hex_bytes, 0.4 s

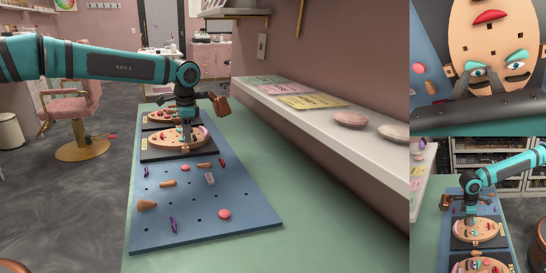R -67 359 745, 0 100 0, -22 0 97, 37. Camera 418, 0 43 90, 100 1 0

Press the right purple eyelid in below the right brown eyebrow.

8078067968008007FFAA1
